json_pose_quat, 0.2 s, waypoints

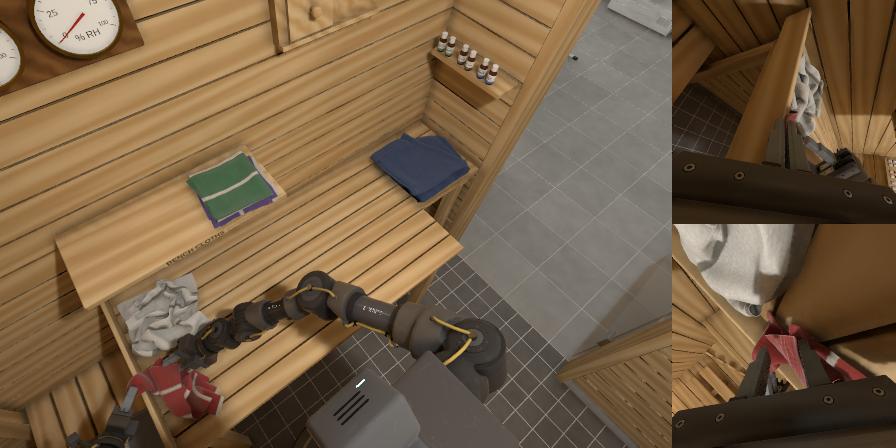R 596 219 38, 32 79 -53, -53 -32 -79, 36. L 596 336 58, 71 -56 -43, 2 -59 81, 2. Base. Camera 122 47 1189, 39 -37 -85, -66 -75 2
{"right": {"position": [0.596, 0.219, 0.038], "rotation": [0.484, -0.812, 0.326, -0.001], "gripper": 0.036}, "left": {"position": [0.596, 0.336, 0.058], "rotation": [0.415, 0.825, 0.184, 0.338], "gripper": 0.002}, "base": [0.000, 0.000, 0.000]}

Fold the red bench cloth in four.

{"right": {"position": [0.601, 0.224, 0.036], "rotation": [0.484, -0.812, 0.325, -0.002]}, "left": {"position": [0.595, 0.336, 0.058], "rotation": [0.414, 0.825, 0.186, 0.336], "gripper": 0.000}, "base": [0.000, 0.000, 0.001]}
